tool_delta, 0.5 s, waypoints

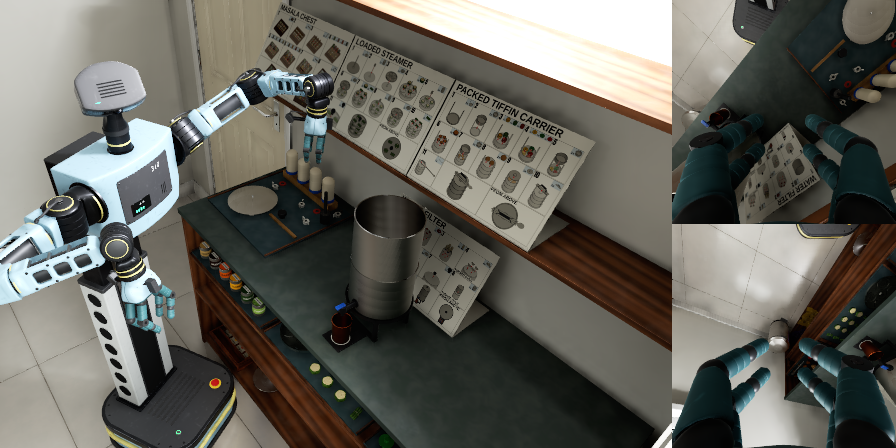R -371 957 829, 27 96 -12, 41 0 91, 30, tips 18 -23 131, 19 23 131, -19 23 131, -19 -24 131. L -29 850 1418, -4 100 0, 11 0 99, 42, tips 18 30 131, 19 -29 131, -19 -29 131, -19 30 131. Base. Camera 1317, 3 62 78, 100 -5 0

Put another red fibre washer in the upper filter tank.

R496496504500501500499t500499500i500500500m500501500r500500500 L496495501499500500500t500500500i500500500m500499500r500500500 B488506500
